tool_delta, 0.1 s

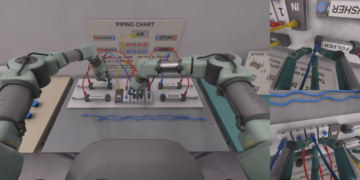R -5 560 441, -22 97 15, -79 -26 55, 19, tips 0 -17 146, 15 9 146, -15 9 146. L -191 561 569, 21 96 15, -79 26 -56, 19, tips 0 18 146, 15 -9 147, -15 -9 147. Base. Head 0 50. Camera 670, 0 77 64, 100 0 0

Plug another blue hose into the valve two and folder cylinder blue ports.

R499493497500500500501t500499500i500500500m499500500 L500506496500500500502t500501500i501500500m499500500
